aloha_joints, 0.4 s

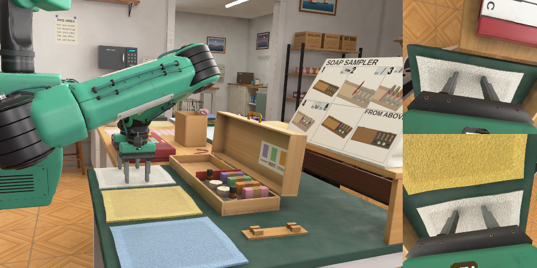R joints 110 -10 -110 102 -74 64 15, 375 169 19, 1 0 -100, -100 0 -1, 55. L joints 100 79 -106 138 86 -84 -32, 376 338 18, 0 0 -100, 100 -1 0, 54. Torso joints 455. Base. Camera 153 -957 379, 36 92 -17, 93 -36 5
[1.745, 1.382, -1.854, 2.406, 1.507, -1.471, -0.562, 0.49, 1.925, -0.172, -1.912, 1.787, -1.295, 1.118, 0.268, 0.50, 0.455, 0.000, 0.000, 0.000]

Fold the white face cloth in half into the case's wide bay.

[1.733, 1.382, -1.860, 2.402, 1.492, -1.459, -0.565, 0.49, 1.914, -0.175, -1.924, 1.784, -1.305, 1.109, 0.270, 0.48, 0.455, 0.000, 0.000, 0.000]
